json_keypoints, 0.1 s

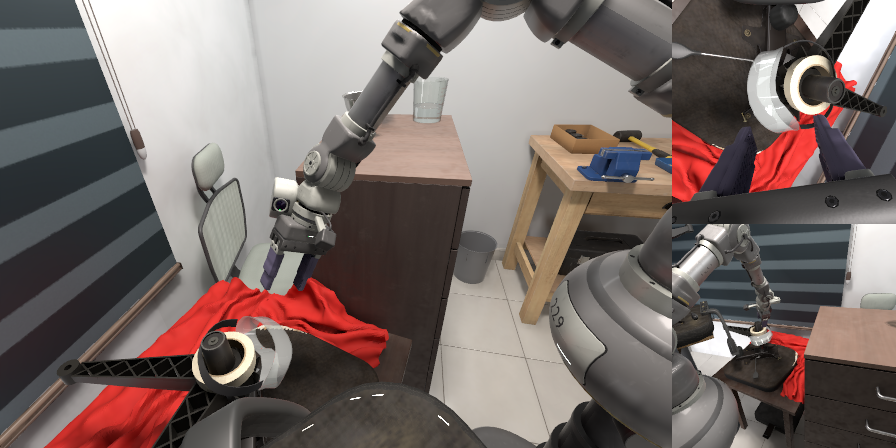R 634 9 1039, 35 33 -88, 64 60 48, 59. Camera 426 416 1434, 21 -82 -53, -97 -22 -4
{"arm": {"points": [591.8, -31.1, 1143.9, 609.0, -15.1, 1019.7, 659.2, 32.3, 1057.8]}}

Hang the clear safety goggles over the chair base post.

{"done": true}
